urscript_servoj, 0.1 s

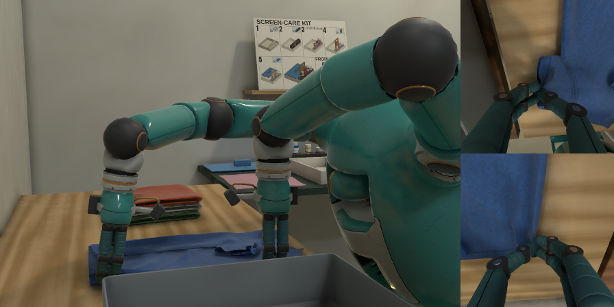R joints 125 17 -86 41 94 -80 -36, 656 64 27, 16 1 -99, 5 100 2, 0, tips 0 -9 146, 12 4 147, -12 4 148. L joints 140 72 -104 133 -78 70 -18, 386 152 47, 1 1 -100, -21 -98 -2, 0, tips 0 8 146, 12 -4 148, -12 -4 147. Torso joints 350. Base. Camera 711 933 357, -30 -94 -14, -95 30 0
servoj([2.1854, 0.2940, -1.5022, 0.7137, 1.6491, -1.3938, -0.6265]) # right
rq_move(255) # right
set_thumb([0.000, -0.009, 0.146]) # right
set_index([0.012, 0.004, 0.147]) # right
set_middle([-0.012, 0.004, 0.148]) # right
servoj([2.4348, 1.2627, -1.8232, 2.3199, -1.3641, 1.2207, -0.3181]) # left
rq_move(255) # left
set_thumb([0.000, 0.008, 0.146]) # left
set_index([0.012, -0.004, 0.148]) # left
set_middle([-0.012, -0.004, 0.147]) # left
set_torso([0.350])
set_base([0.000, 0.000, 0.0000])

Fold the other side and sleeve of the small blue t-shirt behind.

servoj([2.1900, 0.3014, -1.4994, 0.7210, 1.6498, -1.3997, -0.6258]) # right
set_thumb([0.000, 0.001, 0.142]) # right
set_index([0.012, -0.001, 0.144]) # right
set_middle([-0.012, -0.005, 0.144]) # right
servoj([2.4535, 1.2620, -1.8010, 2.3111, -1.3237, 1.2359, -0.3094]) # left
set_thumb([0.000, -0.010, 0.137]) # left
set_index([0.012, 0.012, 0.141]) # left
set_middle([-0.012, 0.010, 0.140]) # left
